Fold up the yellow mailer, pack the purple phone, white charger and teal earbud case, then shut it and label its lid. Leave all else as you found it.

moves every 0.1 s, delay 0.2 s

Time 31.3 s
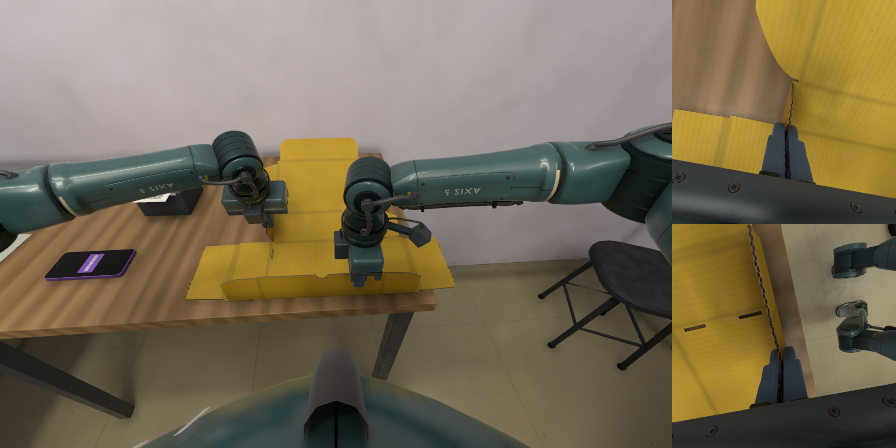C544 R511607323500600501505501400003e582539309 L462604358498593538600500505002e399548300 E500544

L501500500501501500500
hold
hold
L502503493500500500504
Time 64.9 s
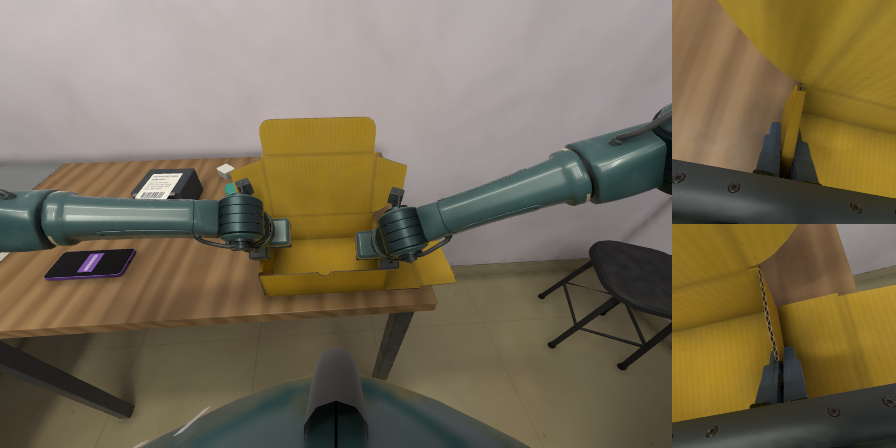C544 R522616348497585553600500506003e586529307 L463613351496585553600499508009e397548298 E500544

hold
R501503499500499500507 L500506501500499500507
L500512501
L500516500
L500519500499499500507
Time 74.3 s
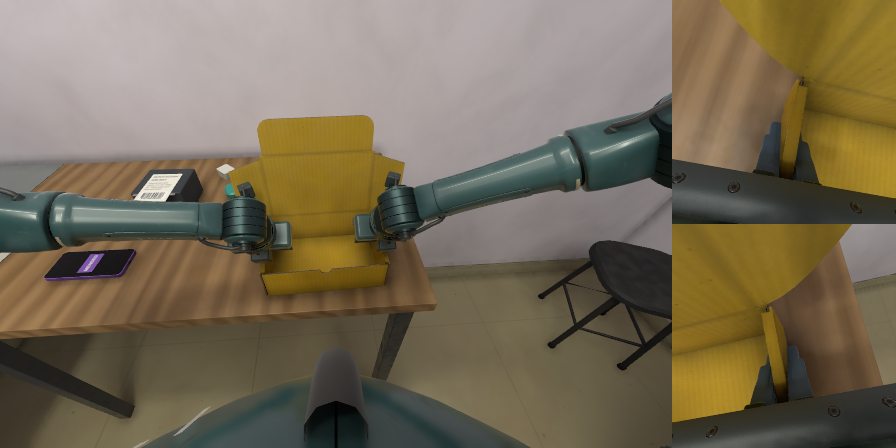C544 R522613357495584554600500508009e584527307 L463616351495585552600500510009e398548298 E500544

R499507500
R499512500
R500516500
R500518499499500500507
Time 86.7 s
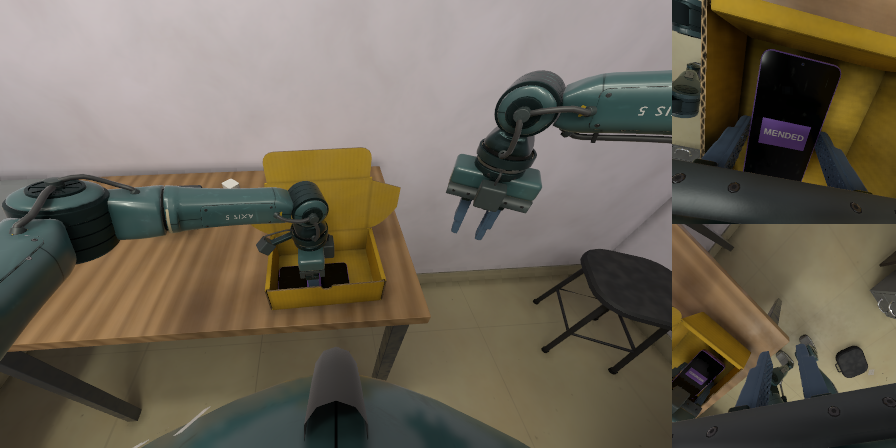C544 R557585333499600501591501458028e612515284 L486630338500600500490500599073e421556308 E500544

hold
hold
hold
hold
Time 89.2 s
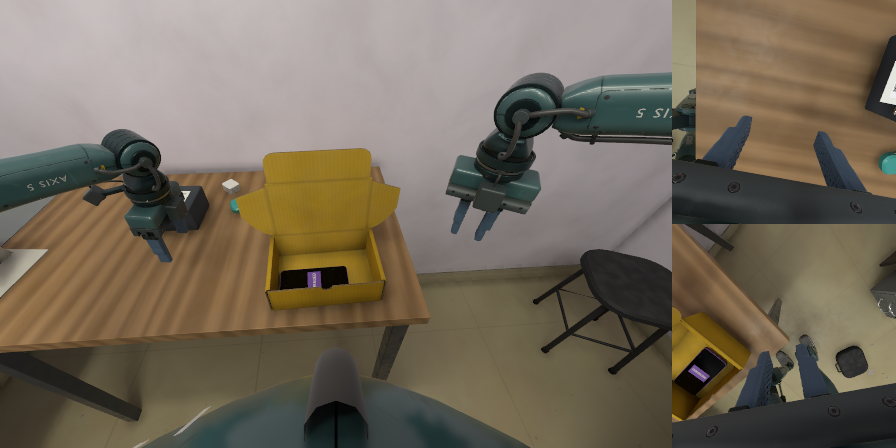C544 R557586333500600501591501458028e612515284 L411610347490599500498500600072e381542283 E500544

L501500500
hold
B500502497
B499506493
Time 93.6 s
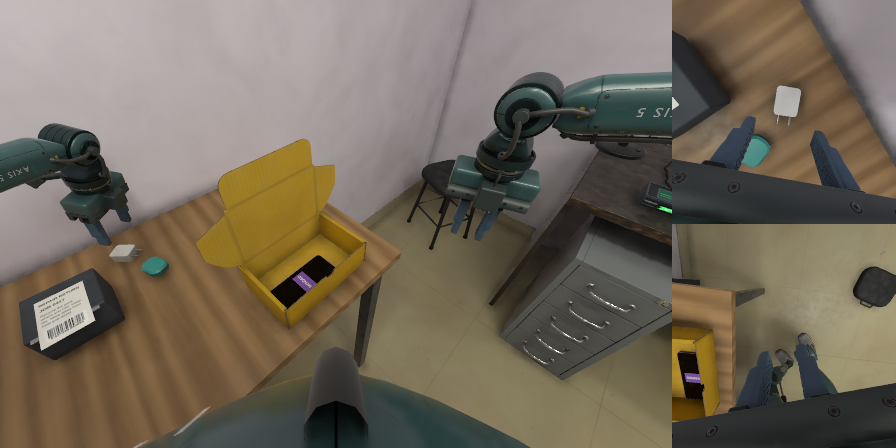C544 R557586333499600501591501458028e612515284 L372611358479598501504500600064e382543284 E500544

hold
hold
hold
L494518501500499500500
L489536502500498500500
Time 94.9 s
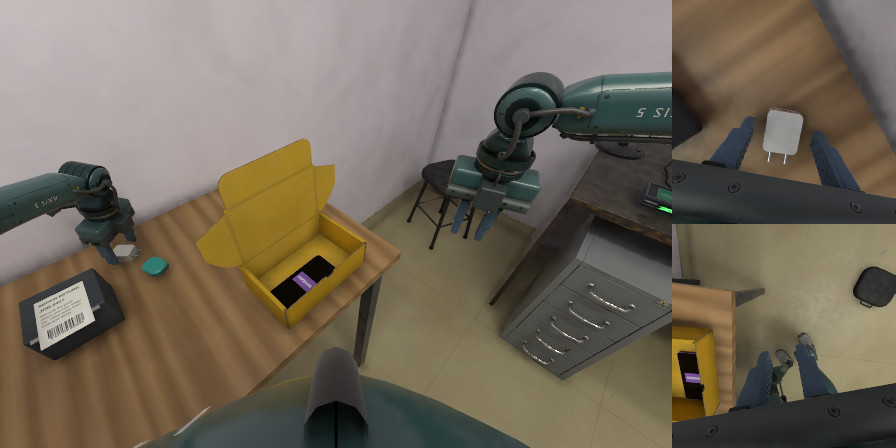C544 R557586333499600501591501458028e612515284 L366629359479598500502500600064e387552288 E500544

L500500500500500500460
L500500500500500500460
L500500500500500500460
L500500500500500500460
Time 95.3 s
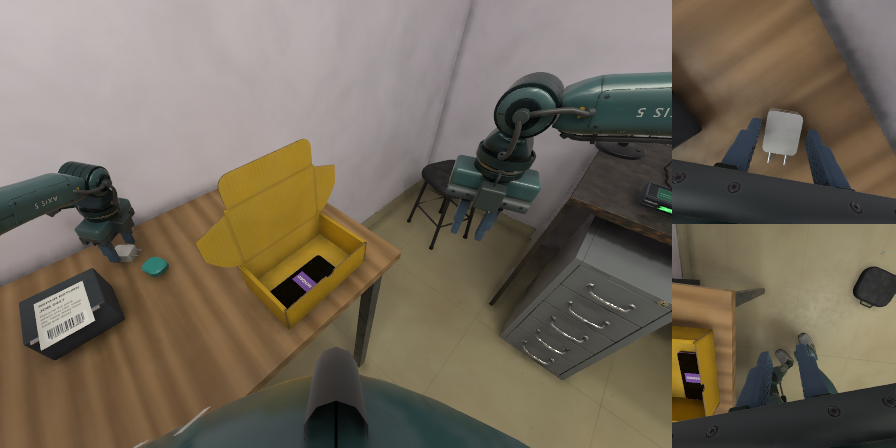C544 R557586333499600501591501458028e612515284 L366630359479598501502500600046e387552288 E500544

L500500500500500500490
L500500500500500500490
L500500500500500500490
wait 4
R517500500 L501477500
R534500501 L504456498
R542500500500500500500 L518454490500503500500
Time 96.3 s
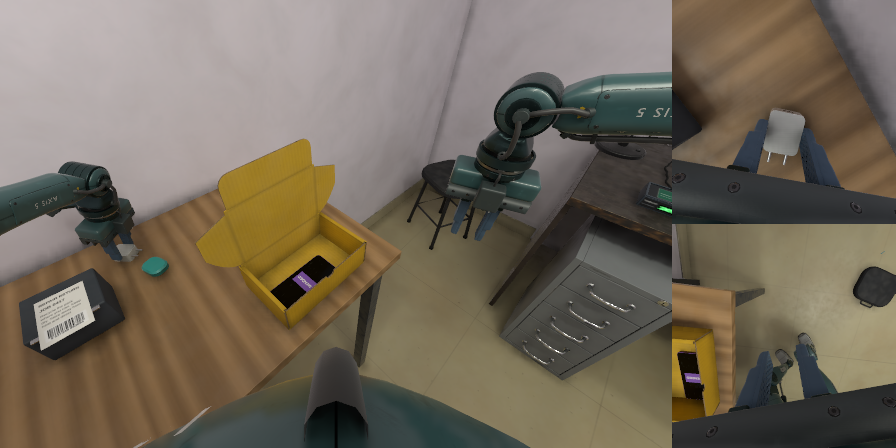C544 R557586333499600501591501458028e612515284 L366630359479598501502500600037e387552288 E500544

R538500500 L533466481500506500500e480479478
R523500500e508503489 L540475475499507500500e482483477
R509500500 L542479471499507500500e485488479
L542481470499507500500
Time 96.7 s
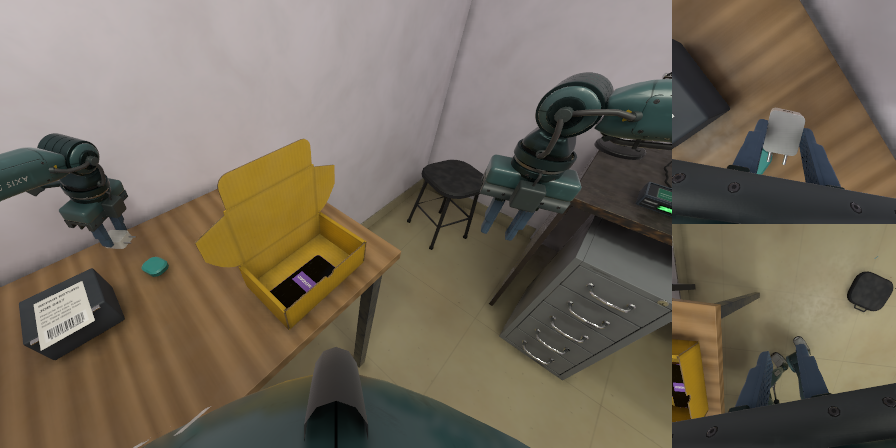C544 R572585333499600501591501458028e619519276 L374613355479598502507499600037e380543281 E500544

L541482469499507499500
L542482468499506499500
L543483468500506500500
L543485468500507500500
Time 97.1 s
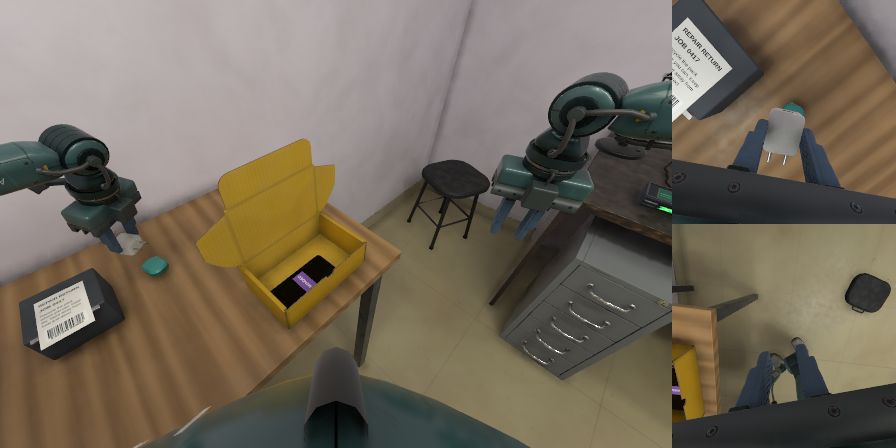C544 R575586333499600500591501458028e620519275 L391604343479598504517500599037e374539273 E500544

L543485468499507499500
L544486468499507499500
L544488470499508500500
L546490471499508500500e507493514
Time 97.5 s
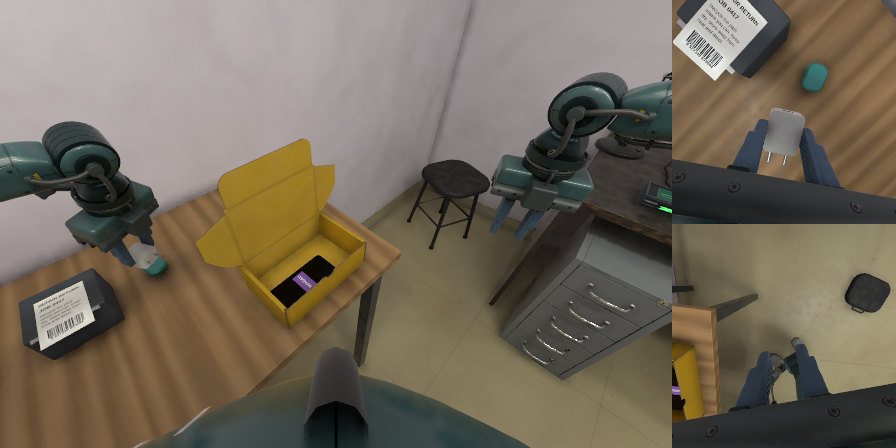C544 R575586333500600500591501458028e620519275 L410597329480598506527499596037e372538269 E500544

L548492473499509500500e512491521
L550497479499509500500
L551502488499510500500
L552508502499510499500
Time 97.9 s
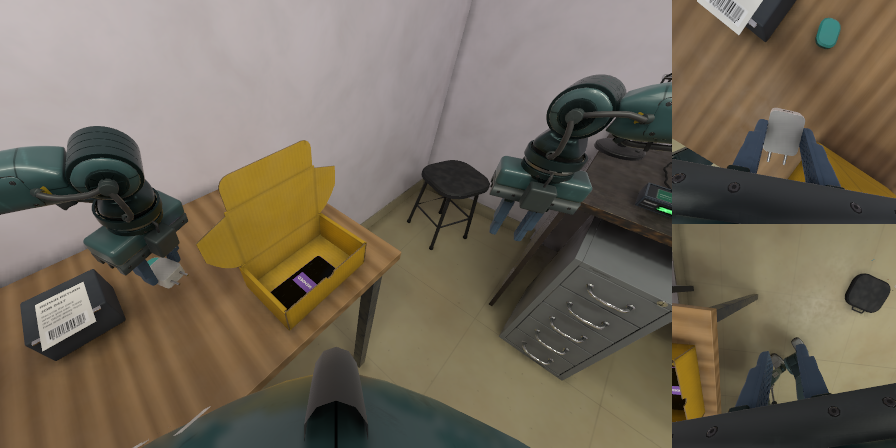C544 R574586333500600501591501458028e620519275 L429593317480598508538500592037e375535275 E500544

L549513516500509499500
L545516528500508499500
L541516534500507499500
L539515537501507499500e539503527
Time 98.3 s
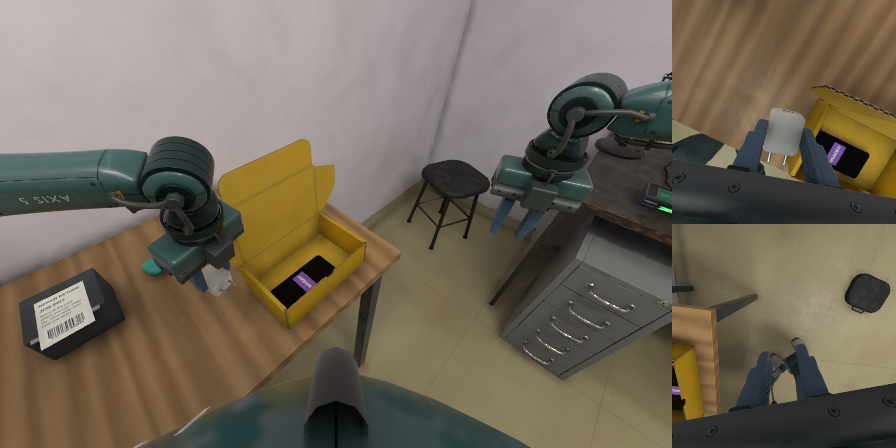C544 R574586333500600500591500458028e620519275 L451595317482598510551501586037e389536292 E500544

L538514539501506500500e542504525
L537513540501506500500
L537512540500506499500
L537510539501505499500
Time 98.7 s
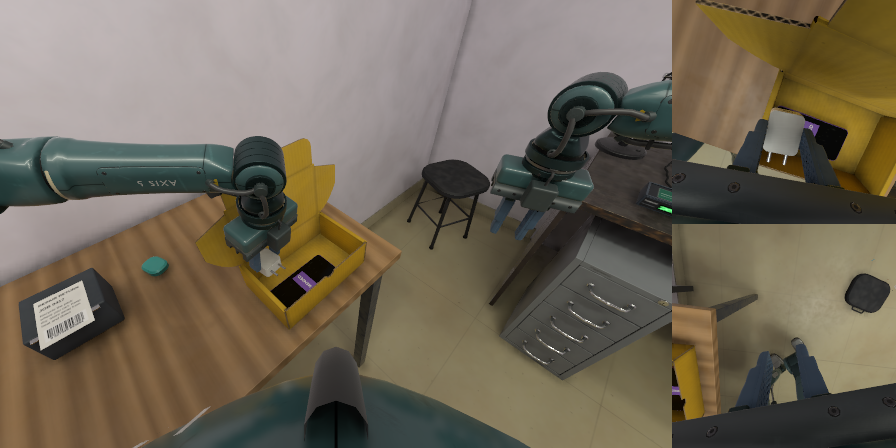C544 R574585333500600500591500458028e620519275 L468601332483598512559501581037e406538304 E500544

L539509539501505500500
L539509539501505500500
L536508536501505500500
L523505523
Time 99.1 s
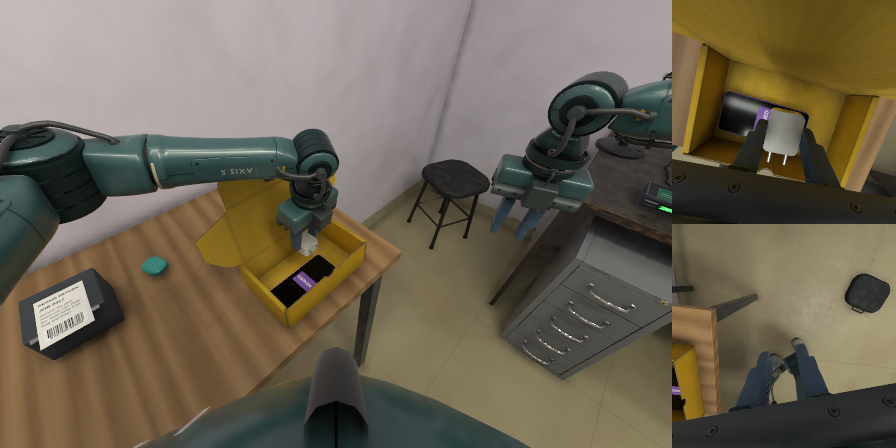C544 R574585333500600500591500458028e620518275 L484606349484598513565501576037e426541311 E500544

L508501509
hold
hold
hold
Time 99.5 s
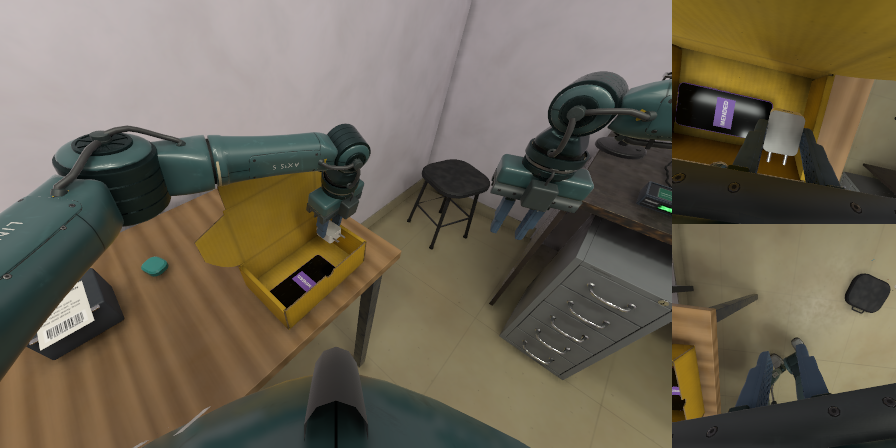C544 R574585333500600500591501458028e620518275 L494609358484598514568500573037e439543313 E500544

hold
L501503503
L501508505
L502516503
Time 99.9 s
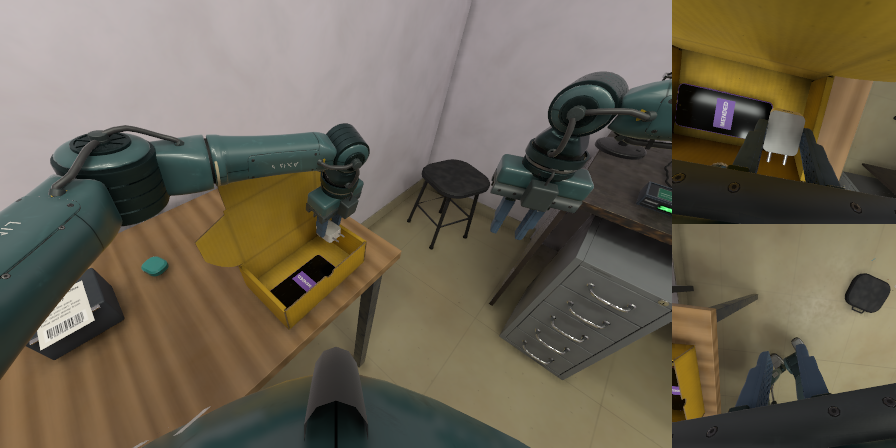C544 R574585333500600500591501458028e620519275 L494608359484598515568500573037e439543313 E500544

L501523501
L500530500
L499533500
L500529499
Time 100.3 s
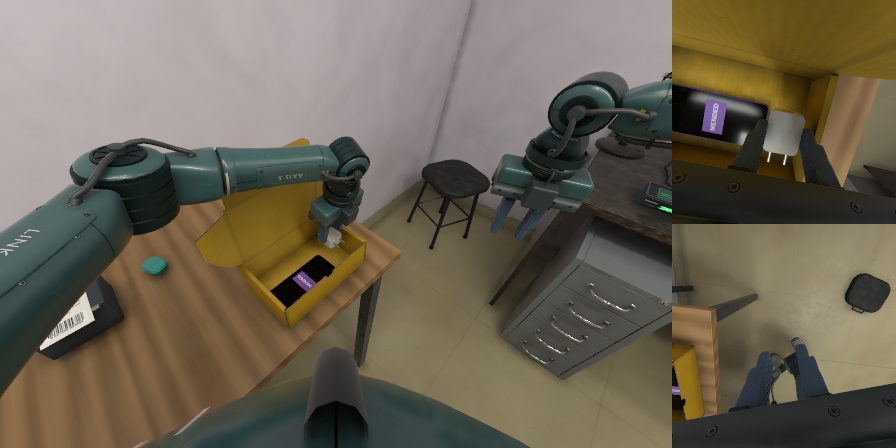C544 R574585333500600500591501458028e620519275 L495616360484598514568500573037e441547313 E500544

L500520500
L500513500
L500508500500500500510
L500504500500500499506
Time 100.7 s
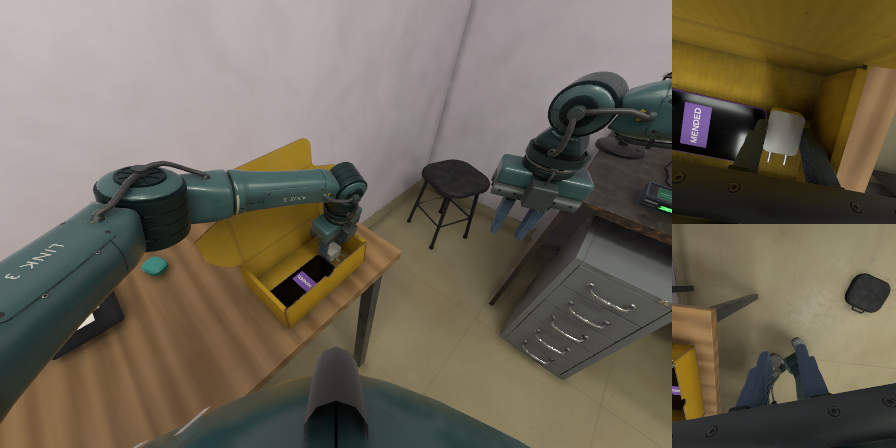C544 R574585333500600500591501458028e620519275 L495627360484598514568500573037e443553312 E500544

hold
hold
hold
hold
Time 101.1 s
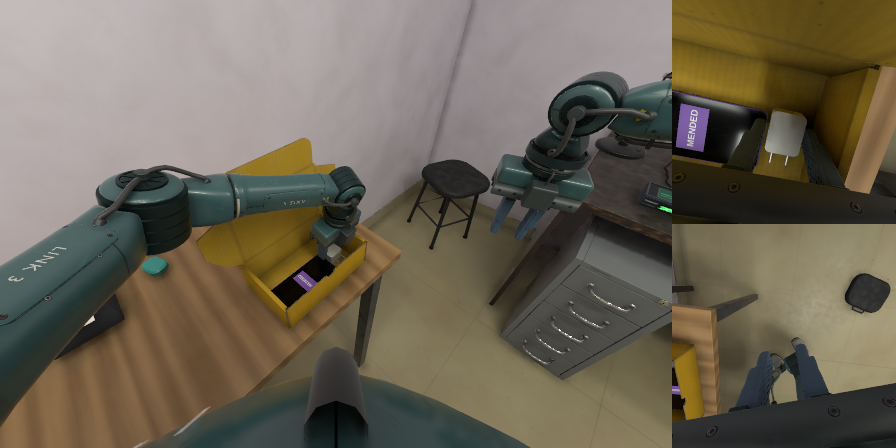C544 R574585333500600500591501458028e620518275 L495629360485598514568500573043e443554312 E500544

L500476500
L499453499500499501503
L494446495500498501500
L488454488500496501506
L477467477501495501500
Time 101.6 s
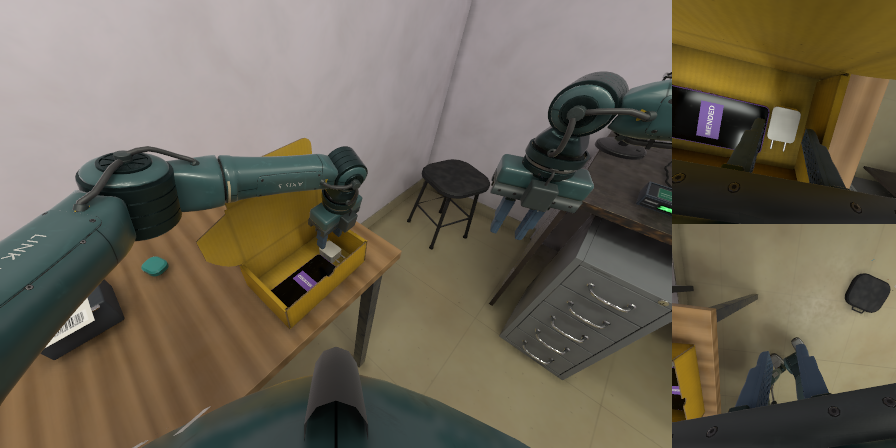C544 R574585333500600500591501458028e620519275 L494616359484598515568500574046e441549312 E500544

L469479465501495502500
L464486458501496502500
L463488457501496502505
L463490459500496501500
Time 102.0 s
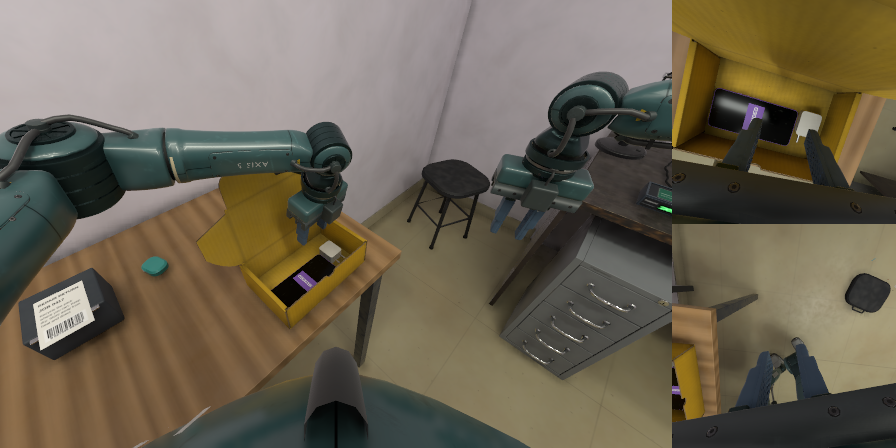C544 R574585333500600500591501458028e620519275 L484603348482597515563500578049e428540312 E500544

L462492460500495501500
L459492461500494502500
L457493462500494502504
L455494465500492501500
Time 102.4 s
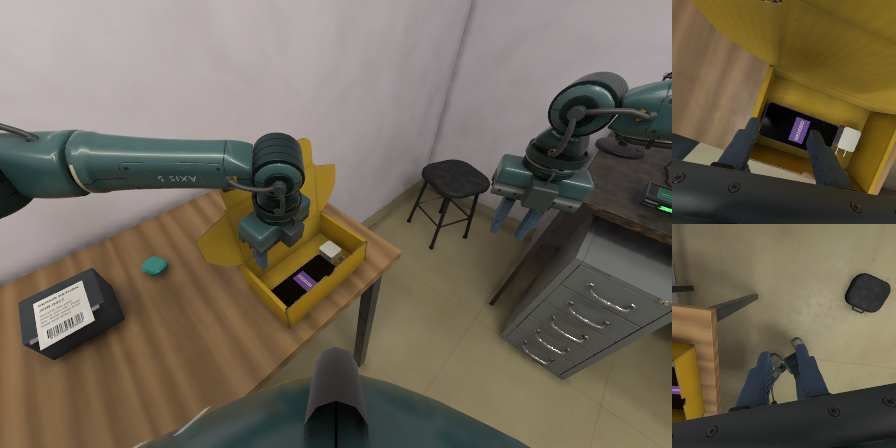C544 R574585333500600500591501458028e620519275 L468599330479597516558499582054e409536305 E500544

L453495467500490501503
L451495471500489502500
L449497475500487502503e462498460
L446499480499483502500e464499456
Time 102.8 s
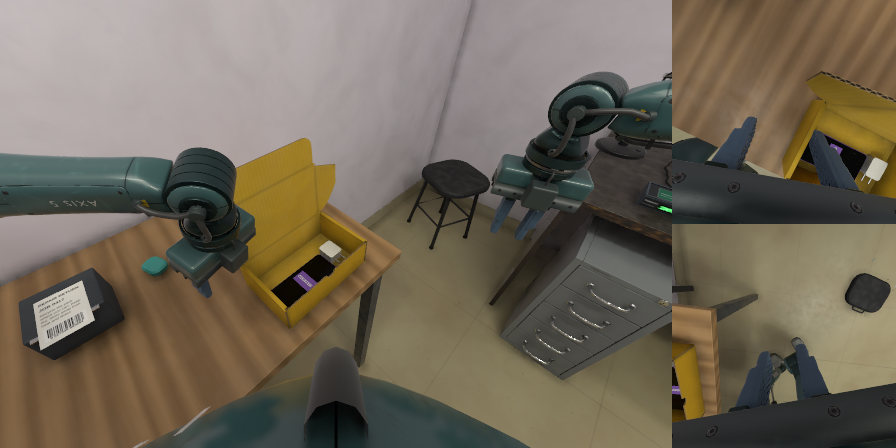C544 R575585333500600500591501458028e620519275 L449596315476596514547499588061e391535294 E500544

L445501486499481502503
L444503494500478502500
L445505503500475502503
L447508513500472502500
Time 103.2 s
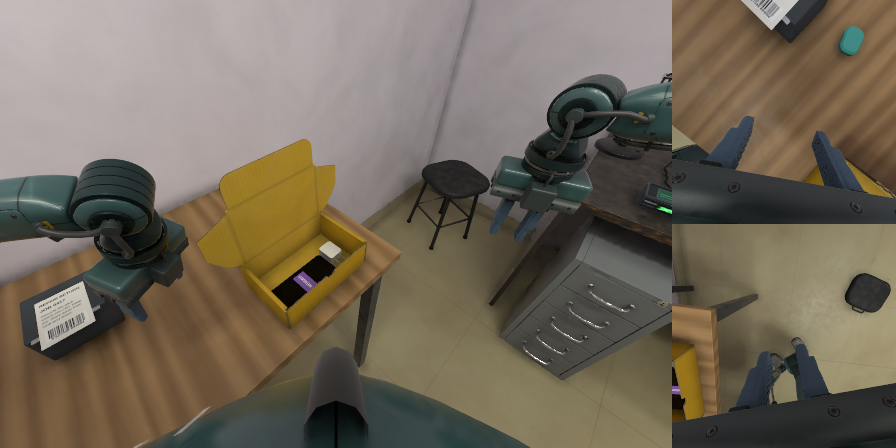C544 R574586333500600500591501458028e620519275 L426596308471595507524500597067e375536275 E500544

L451511522500470503503
L458513530500468503500
L465514536500468502503
Re500501500 L472516542499467502500e515501531
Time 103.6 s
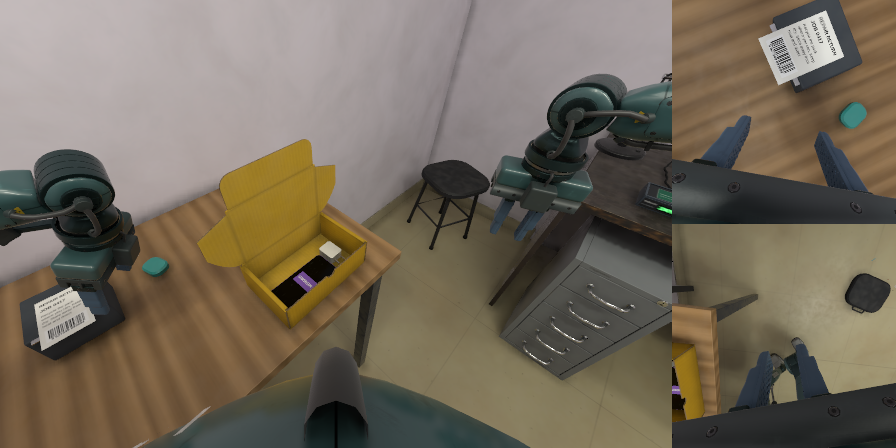C544 R575586333500600500591501458028e620519275 L404600314468595494481500598073e370538264 E500544

L478517546499467502503e521501539
L486517548500469502500
L493518546500471501503
L501517543500473501500
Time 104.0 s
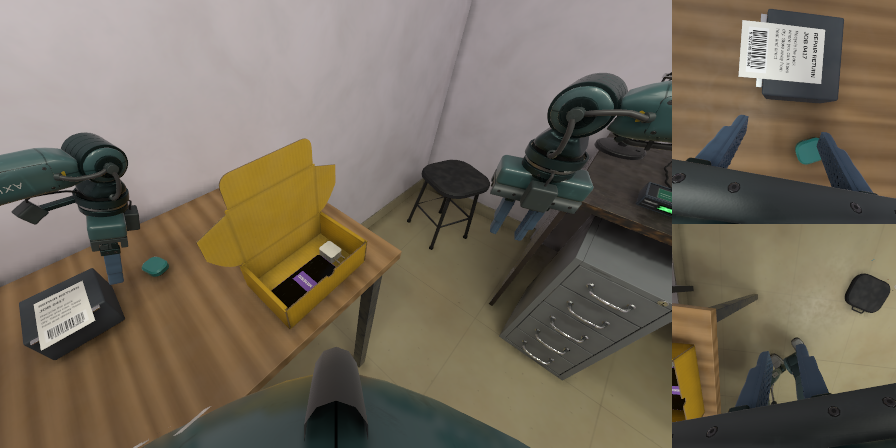C544 R574586333500600500591500458028e620519275 L391606332473593477437501578079e376539275 E500544

L506515539500476501500
L509514535500479501500
L507510523500486501500
L505504510
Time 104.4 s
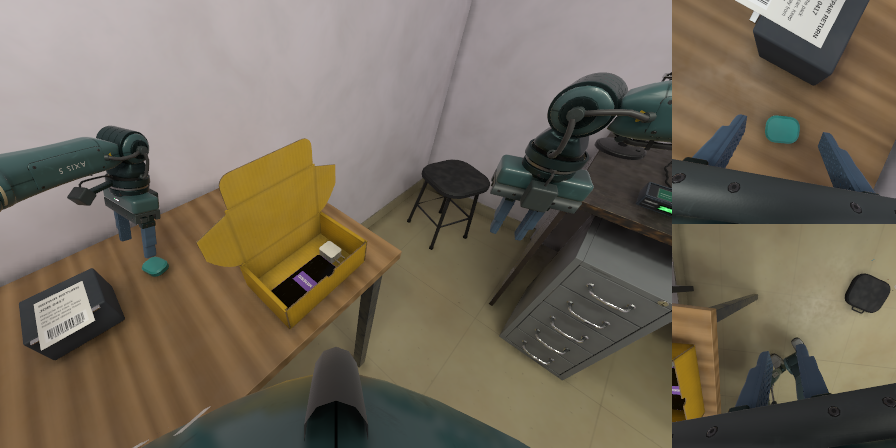C544 R574586333500600501591500458028e620519275 L391613349482593467412501548082e390544293 E500544

hold
hold
hold
hold
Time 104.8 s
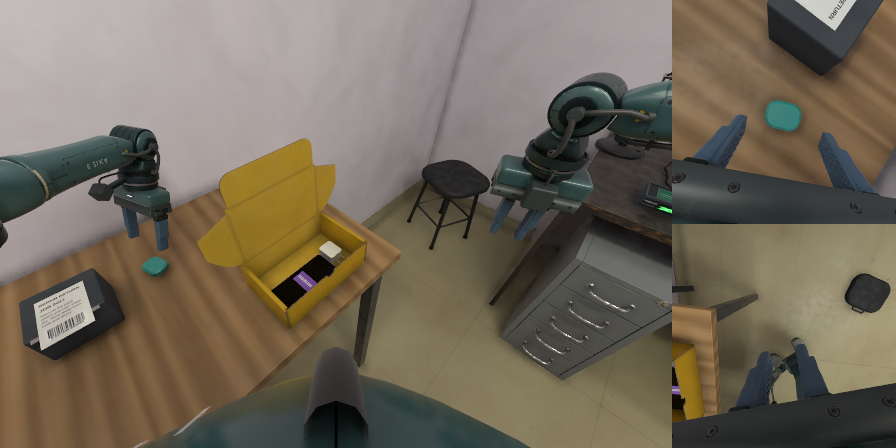C544 R575586333500600501591501458028e620519275 L392615353485593465408500540082e398547299 E500544

hold
L501500501
hold
hold
hold
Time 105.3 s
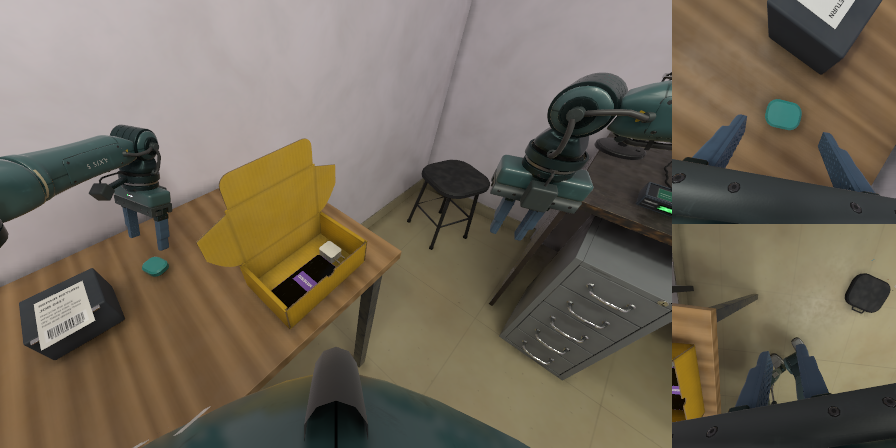C544 R574586333500600500591501458028e620519275 L393615353484593466409500541082e398547299 E500544

L498518496500503500500
L496535492500505500500
L494538489500504500500
L495530491
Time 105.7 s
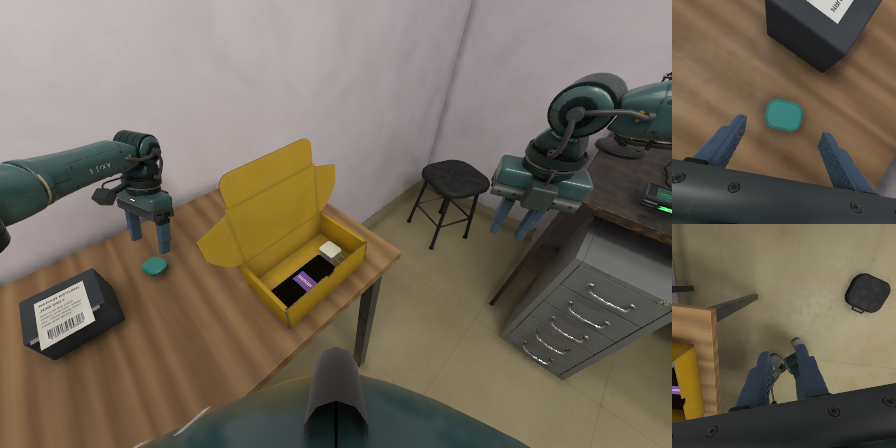C544 R574586333500600500591501458028e620519275 L392619352483593466410500543082e398548299 E500544

L496521493
L497513495
L499506498
L500502499
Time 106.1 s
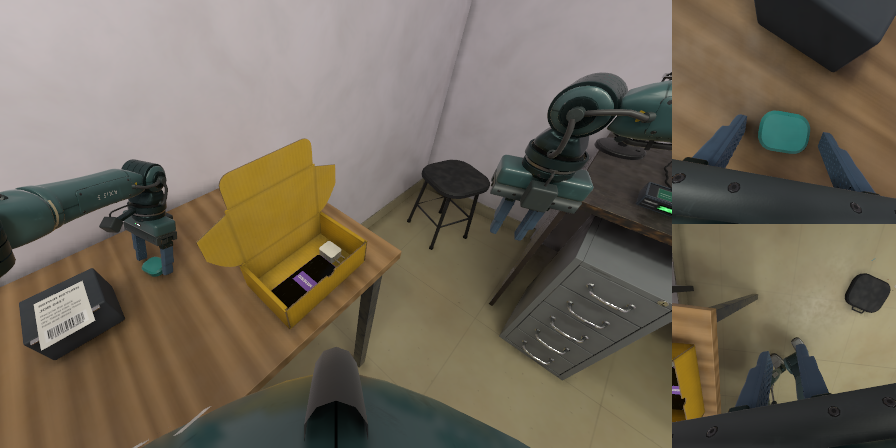C544 R574586333500600500591501458028e620519275 L390631349483593467411500545082e397554297 E500544

hold
L500500500500500500460
L500500500500500500460
L500500500500500500460
L500500500500500500460
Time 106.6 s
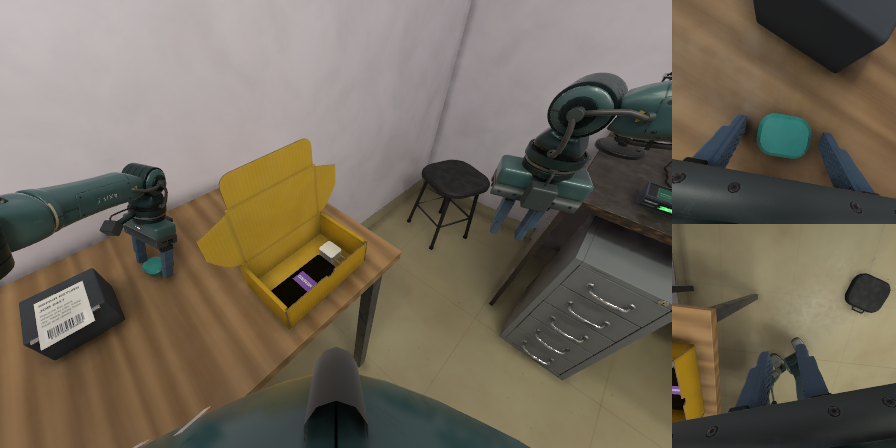C544 R574586333500600500591501458028e620519275 L390632348483593467411500545082e397554296 E500544

L500499500500500500460
L500500500500500500460
L500500500500500500490
L500500500500500500490
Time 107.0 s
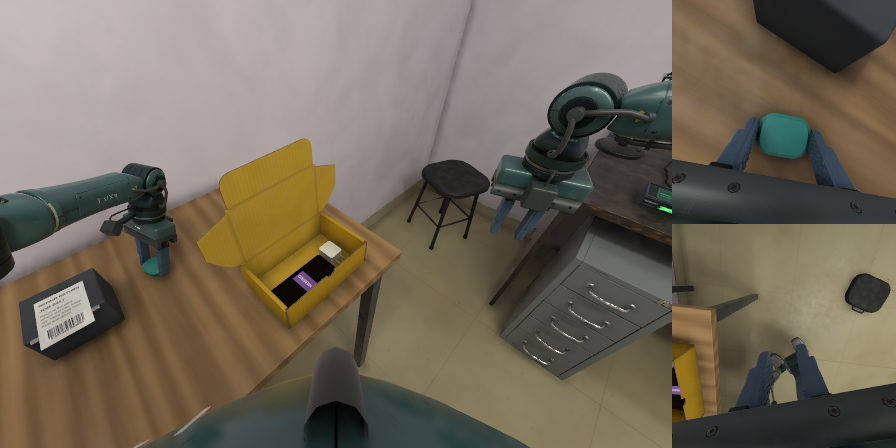C544 R574586333500600500591501458028e620519275 L390632348483593467411500545055e397554296 E500544

L500500500500500500490
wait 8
L500477500
L501456498500503500500
L506451491500513500500
L512459482499524500500
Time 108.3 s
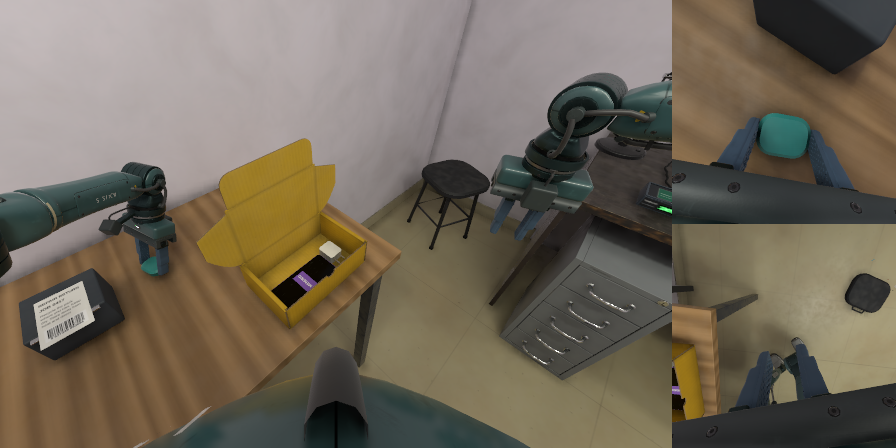C544 R575586333500600500591500458028e620519275 L390629348483593467411500545055e395553296 E500544

L515464476499530500500
L518465472499532500500
L520466470499533500500
L522467470499533500500
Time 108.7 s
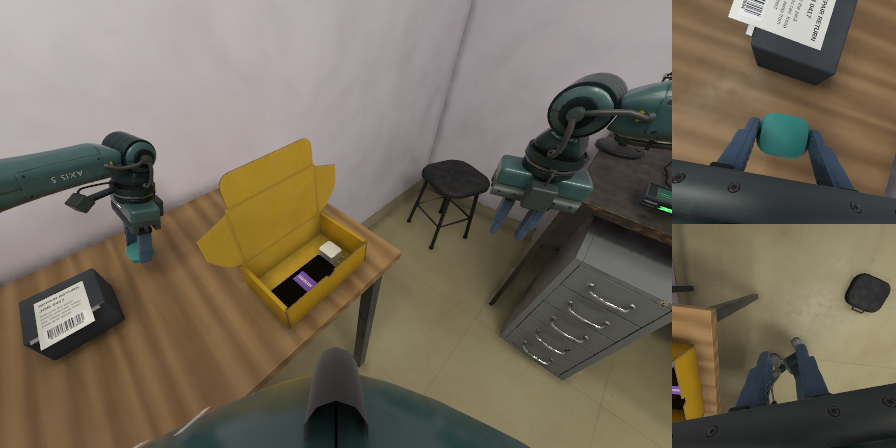C544 R574586333500600500591501458028e620519275 L394610342473593474428499570055e385542288 E500544

L525467471499533500500
L528468472499532500500e490487484
L530470473499532500500e493487488
L533472474499533500500e497488493
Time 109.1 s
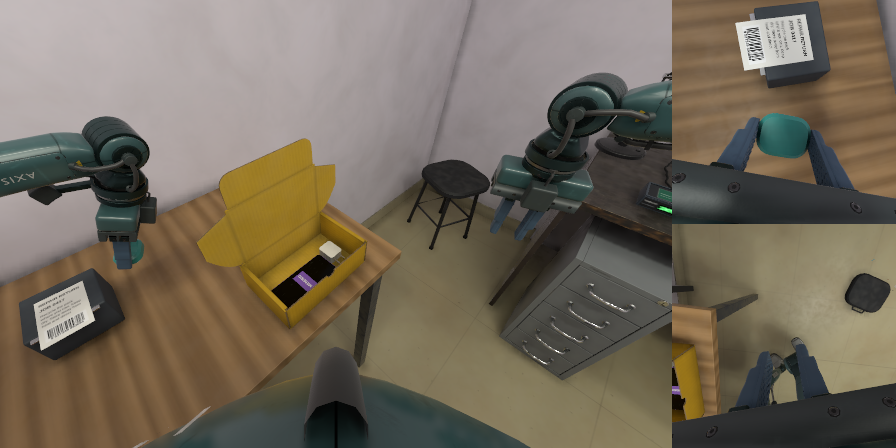C544 R575586333500600500591501458028e620519275 L404596329464593489470499595055e377536277 E500544

L537474477499533500500e500490499
L542476481499533500500e505489507
L546481486499533500500e512488516
L548487490499533500500e516487521
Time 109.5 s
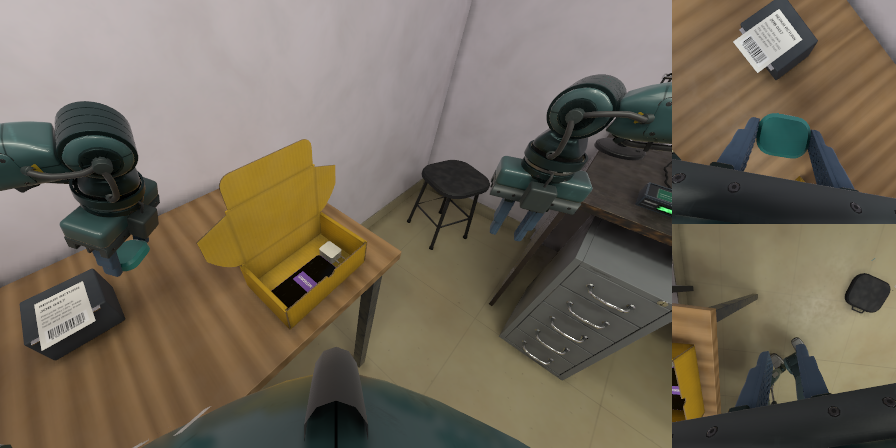C544 R575586333500600500591500458028e620519275 L418584318463592508518499598055e375531274 E500544

L552494496499533500500
L553500503499533499500
L552509510499533499500
L551515515500533499500
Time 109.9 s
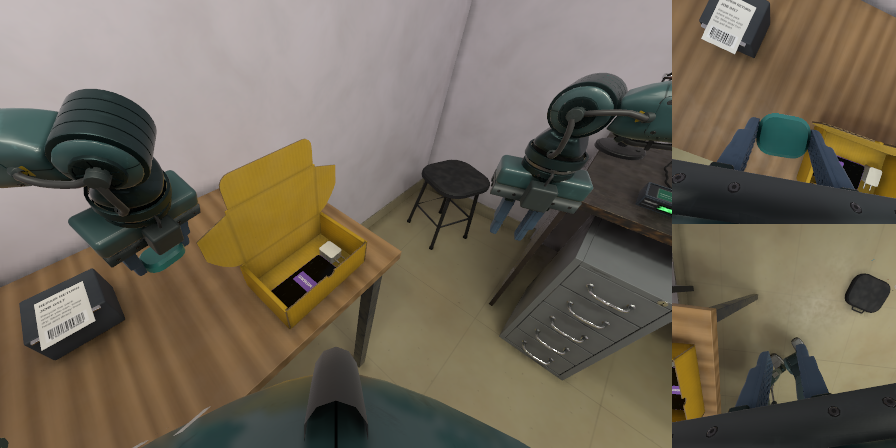C544 R574586333500600501591501458028e620519275 L438578314470592524562500578055e382526283 E500544

L547521518500532500500
L543526521500533500500e520510519
L538529523500533499500e517513514
L532527521500531499500e512515510
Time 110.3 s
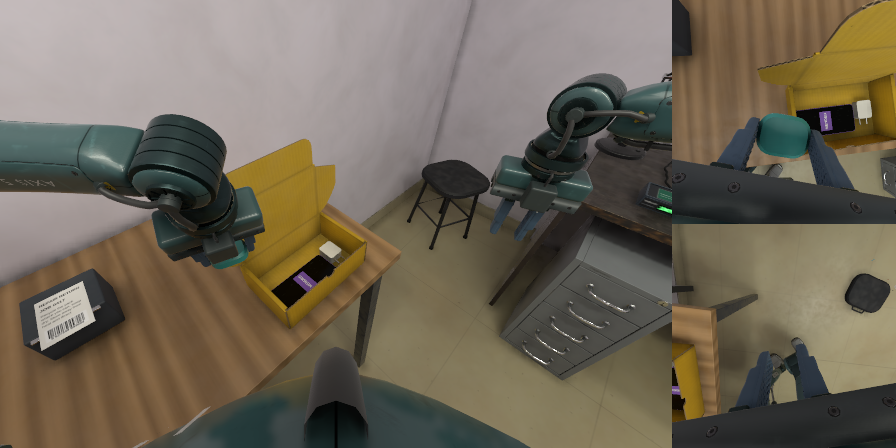C544 R574586333500600500591500458028e620519275 L460583319484593534591501541055e394528295 E500544

L519517513500519499500e506509505
hold
L500501501501501500500
hold
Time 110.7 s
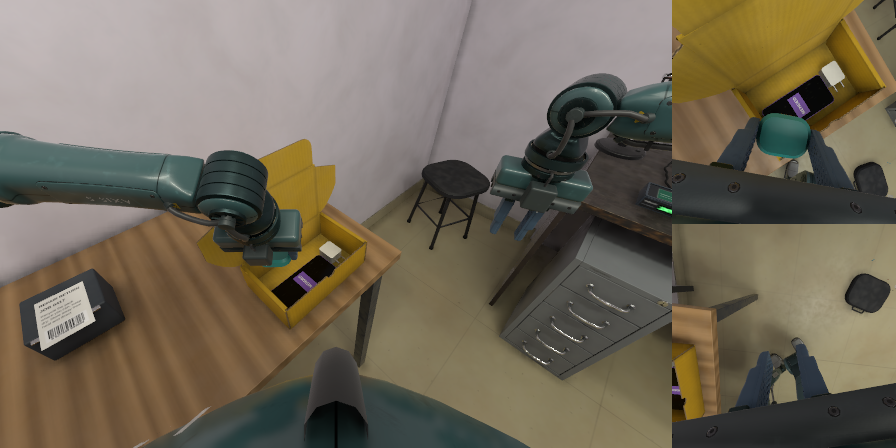C544 R574586333500600500591500458028e620519275 L473593327500593537600500500055e399532300 E500544

hold
hold
B500498503
B501495508
B503491514
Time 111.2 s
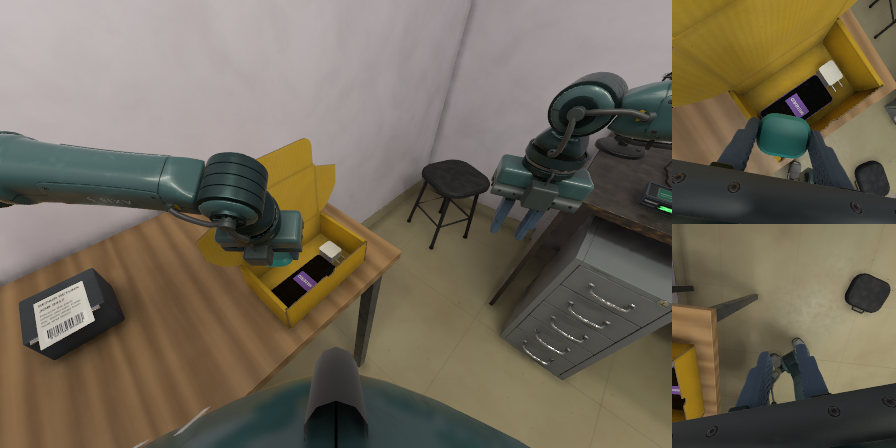C544 R574586333500600500591501458028e620519275 L473594327500593538600500499055e399532300 E500544

L500500501 B504486519
B505482525
B506479530
B507476535
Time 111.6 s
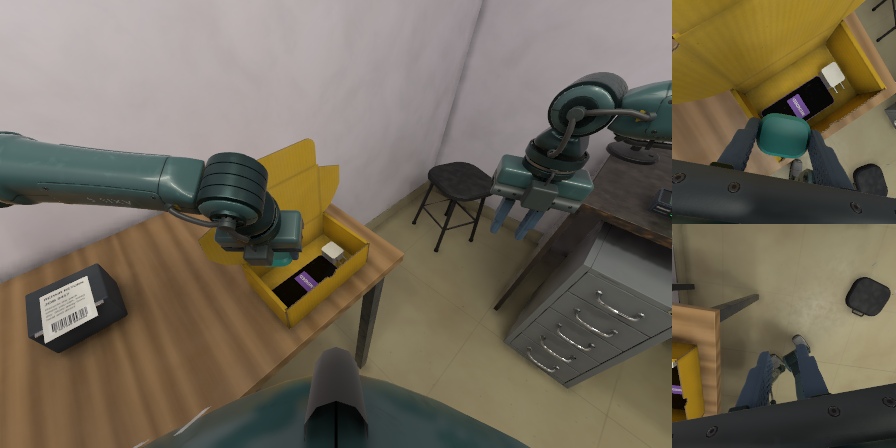C544 R575586333500600500591500458028e620519275 L473594327500593538600500499055e399532299 E500544

B507473540
B508470544
B509468547
B511466550
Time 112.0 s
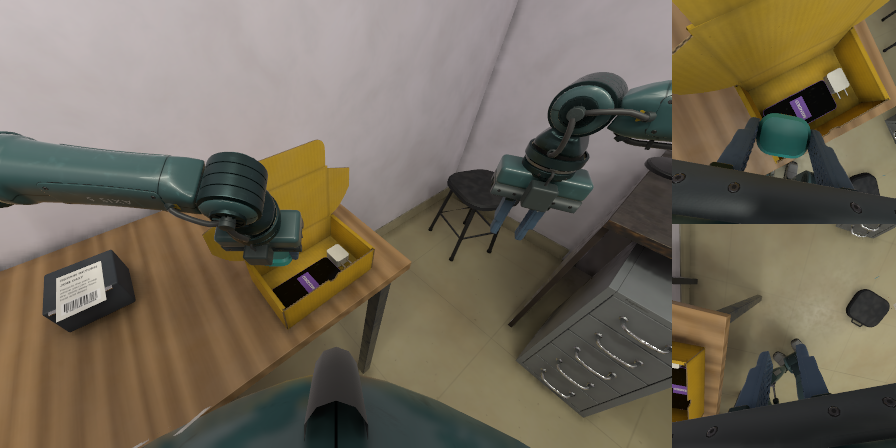C544 R575586333500600500591500458028e620519275 L473594327500593538600500500055e399532299 E500544

B511465552
L500500500 B511463554
B511462556
B512462556
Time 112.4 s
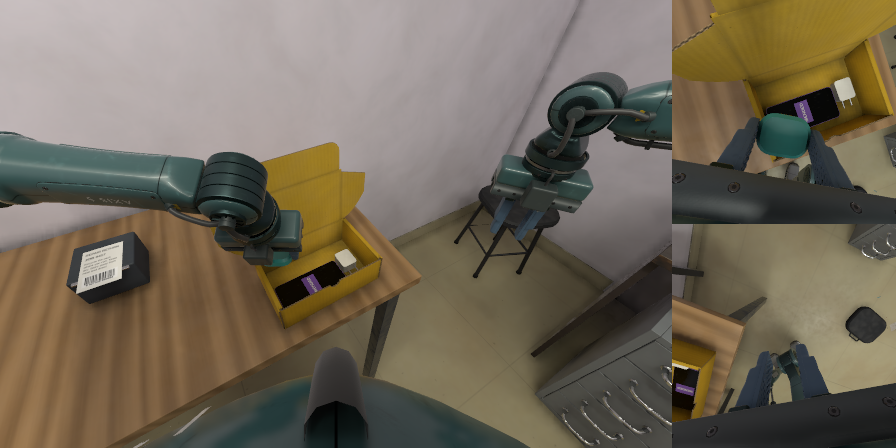C544 R574586333500600500591500458028e620519275 L473594327500593538600500500055e399532299 E500544

B512461557
B512462556
B511463554
B511464553
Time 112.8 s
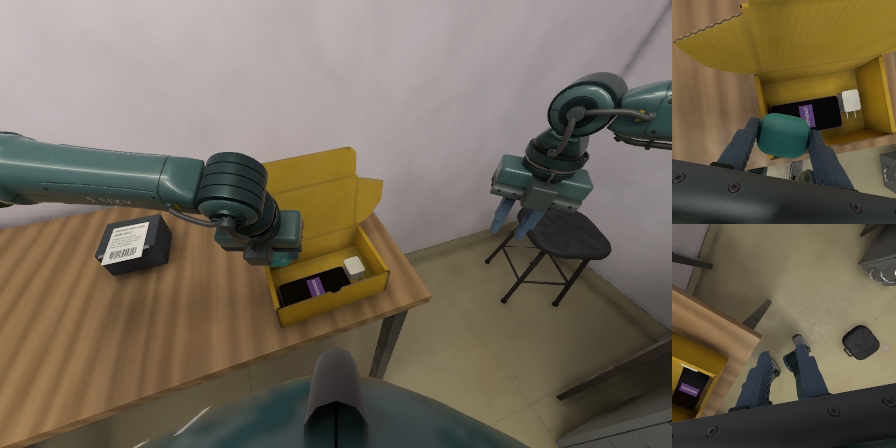C544 R575586333500600500591500458028e620519275 L473594327500593538600500500055e399532299 E500544

B510466551
B509468548
B508470544
B508473540
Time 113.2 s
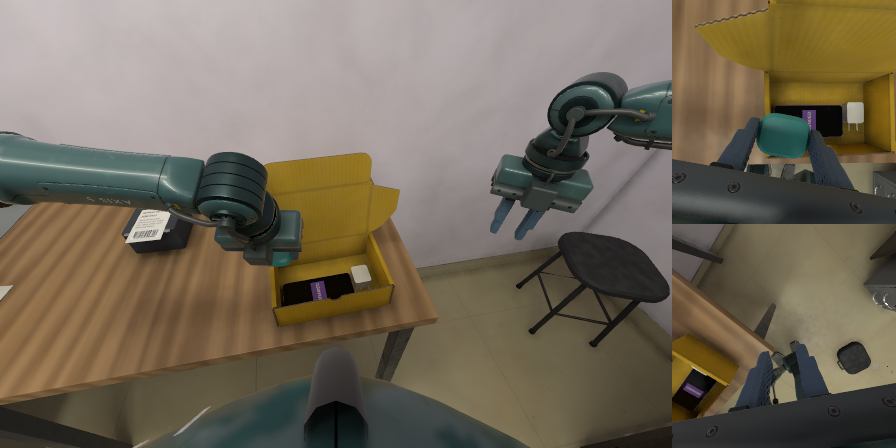C544 R574586333500600500591500458028e620519275 L473593327500593538600500500055e399532300 E500544

B507476536
B506479531
B505482526
B504485521
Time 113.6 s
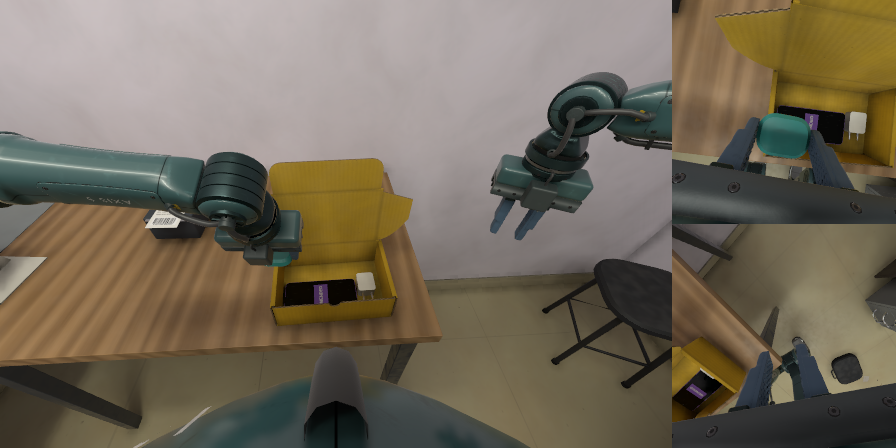C544 R574586333500600500591500458028e620519275 L473594327500593538600500500055e399532299 E500544

B503489515
B502493509
hold
hold
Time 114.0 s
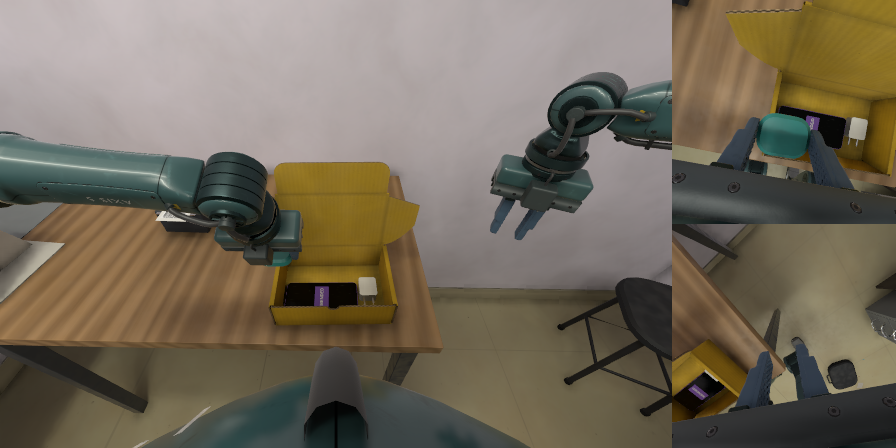C544 R574586333500600500591500458028e620519275 L473594327500593538600500500055e399532299 E500544

hold
L511509511
L522519523
L527524528
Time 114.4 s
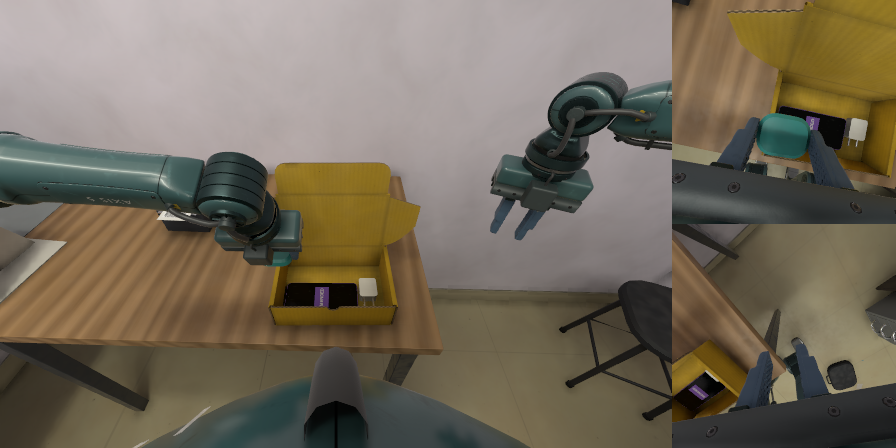C544 R575586333500600500591500458028e620519275 L473594327500593538600500500055e399532300 E500544

L526524528
L526523527
L524521526
L516513516
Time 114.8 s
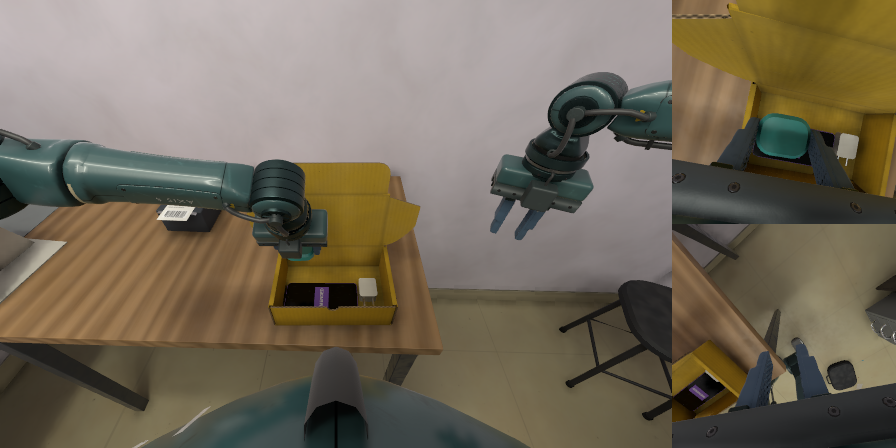C544 R574586333500600500591500458028e620519275 L483603338499593537600501500055e411537306 E500544

L505504505
hold
L499500500
L500503500
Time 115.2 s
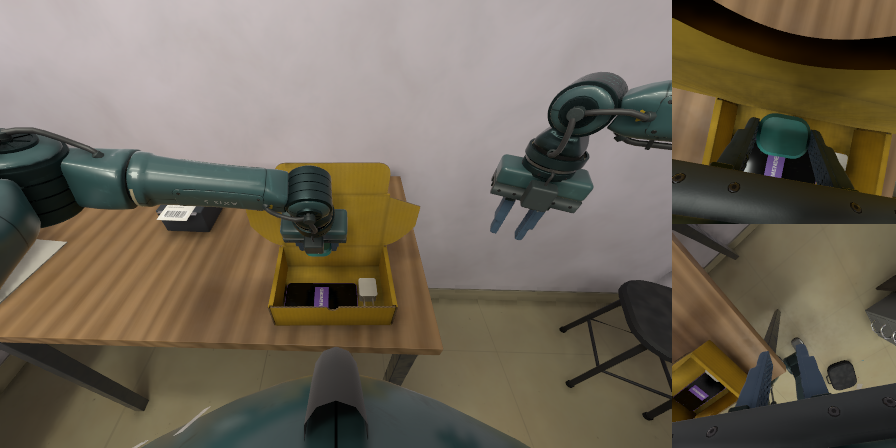C544 R574586333500600500591501458028e620519275 L490608345500593538600500500055e418541309 E500544

L499519499
L498535498
L498541499
L499537500
